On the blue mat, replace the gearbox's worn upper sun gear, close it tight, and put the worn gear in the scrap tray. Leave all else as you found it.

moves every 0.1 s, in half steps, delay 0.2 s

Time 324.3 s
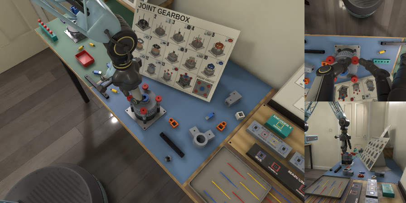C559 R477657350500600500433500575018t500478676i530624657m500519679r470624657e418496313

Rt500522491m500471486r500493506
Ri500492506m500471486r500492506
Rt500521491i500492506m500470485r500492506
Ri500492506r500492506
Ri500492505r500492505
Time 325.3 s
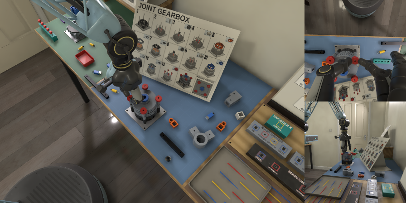C559 R477657350500600500435500576015t500479676i530605671m500518678r470606671e418496314

R499500502500560500500r500495502
R499500502500562500500
R500500500500562500500i500498501r500497501
R500500500500562500500
R500500500500556500500
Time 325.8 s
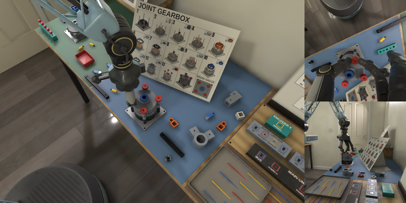C559 R477657350500600500478500598015t500479676i530599675m500518678r470596675e414496320

R500500500500540500500
R500500500500500500500
hold
hold
hold
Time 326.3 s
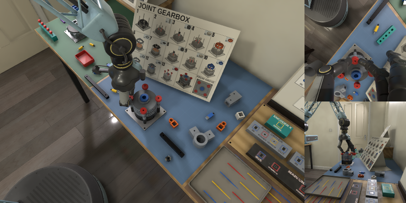C559 R477657350500600500513500599015t500479676i530597676m500518678r470594676e412497323

hold
Rt500520492i500499500m500471486
Rt500510497m500485495
Rt500499500i500501500m500499500
Ri500501500m500501500
hold
Rt500500499m500500499
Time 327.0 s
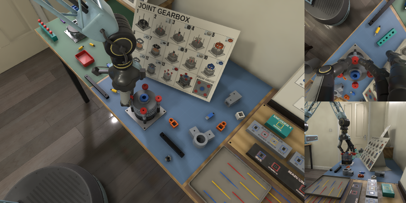C559 R477657350500600500509500600016t500479676i530596676m500518679r470594676e412497323

Rt500499499i500502499m500501499r500502499
Rt500495500i500505497m500505500r500506498
Rt500492500i500514491m500508500r500515492
Rt500494500i500516490m500506500r500517490
Rt500498500i500516489m500502500r500516490
Ri500514490r500513491
Ri500510492r500510492
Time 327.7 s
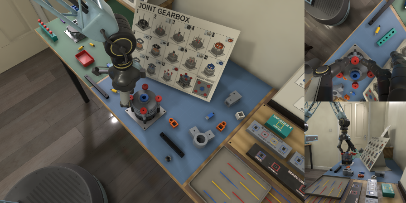C559 R477657350500600500509500600033t500471676i530609669m500527678r470607670e412497323

Rr500508493
Ri500502498
Ri500503497
hold
R501486498r500501500
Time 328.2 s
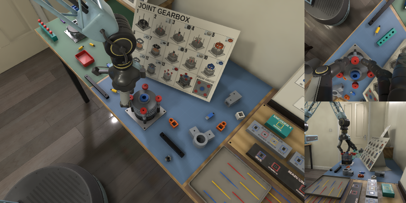C559 R477657350500600500509500600032t500471676i530622660m500526678r470623658e412497323

R503464495500496500500i500504496
R518452471500478500500
R543456435500452500500
R562472409500434500500
R565486404500430500500i500503497
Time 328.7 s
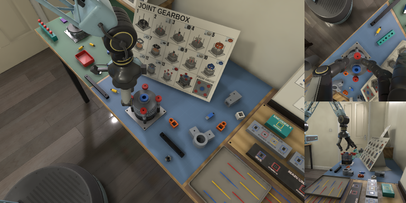C559 R479650346500600500499500600032t500471676i530622659m500526678r470625657e410494319

R562494409500430500500
R562500409500432500500i500504496e546508439
R563506407500432500500
R562520409500432500500i500503497
R563540407500430500500
